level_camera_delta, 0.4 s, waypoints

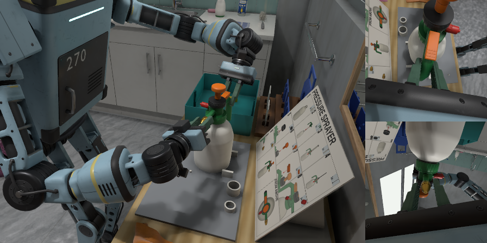R 64 430 658, 52 0 85, -79 39 48, 30. L 153 443 801, -34 76 -55, -85 0 52, 21. Base. Camera 651, 1 55 84, 100 -1 0

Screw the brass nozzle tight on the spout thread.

R501500499501500500480 L500500500500500500487
